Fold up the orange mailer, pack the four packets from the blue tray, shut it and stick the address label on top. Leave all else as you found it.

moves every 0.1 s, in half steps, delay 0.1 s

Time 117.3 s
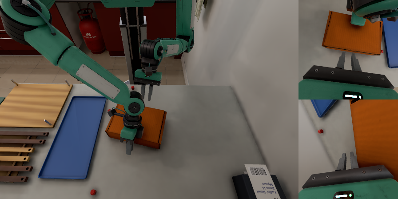C555 R482646284487582444519558580014e420545344 L498628340488586451403500523020e554618437

R499496498478500505500 L533474515
R499496498478500505500 L511490505
hold
hold
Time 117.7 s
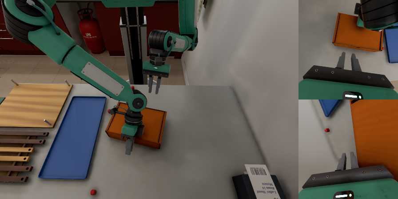C555 R481644283485573434517568571014e422545344 L505622344488586451403500523020e559617439

hold
R500508502493500502500
hold
hold
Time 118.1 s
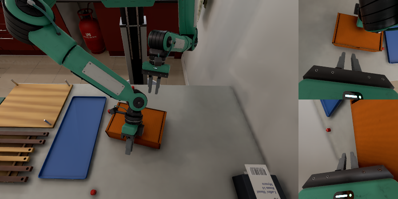C555 R481644283485572433517569571014e422545344 L505622344489586451403500523020e559617439

hold
hold
L500500500
hold
hold
L500498500
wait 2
Le516496486
Le543488470
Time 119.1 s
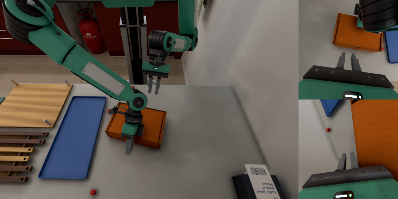C555 R481644283485573433517569571014e422545344 L505622343489586451403500523020e559617438

Le559480462
Le562474460
R500504502 L502498499500498502515e557472461
R497466503 L526500480493486511500e550478490
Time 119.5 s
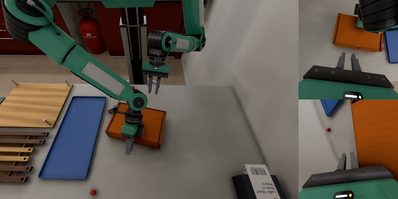C555 R482644283485573433517569571014e422545344 L505622343489586451403500523020e570614432

R497416503496502501500 L555500456484472523500
R493408513500514494500 L570498446480464530500
R485436527506528483500 L574496445478462529500
R478466536512536476500 L575498443478460529500
